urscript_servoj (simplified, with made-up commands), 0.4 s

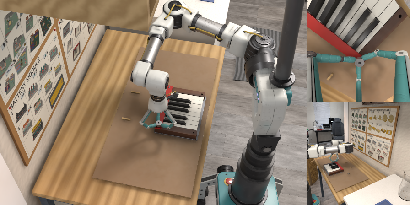R joints 100 35 -98 110 -89 83 165, 450 -48 36, 0 1 -100, 1 100 1, 18, tips 0 -15 166, 17 6 167, -11 7 165. Torso joints 281. Base. Camera 419 1043 1513, 3 -64 -77, -100 -3 -1
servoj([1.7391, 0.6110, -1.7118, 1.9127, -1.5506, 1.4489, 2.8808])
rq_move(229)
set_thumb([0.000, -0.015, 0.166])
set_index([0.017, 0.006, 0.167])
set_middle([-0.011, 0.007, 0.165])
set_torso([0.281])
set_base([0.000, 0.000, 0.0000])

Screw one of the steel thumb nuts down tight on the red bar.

servoj([1.7378, 0.6112, -1.7117, 1.9111, -1.5500, 1.4480, 2.8791])
rq_move(251)
set_thumb([0.000, 0.000, 0.157])
set_index([-0.010, 0.002, 0.151])
set_middle([0.003, -0.006, 0.155])
set_base([0.000, 0.000, 0.0001])
